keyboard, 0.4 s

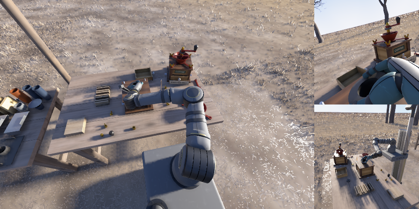R -159 572 575, -52 50 69, 77 -7 63, 58, tips 15 5 106, 18 73 107, 1 78 105. Base. Head -11 54. Camera 1526, 0 81 58, 100 0 0

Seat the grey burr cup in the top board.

> d1 s1 i1 j1 x16 thumb 1 -1 0
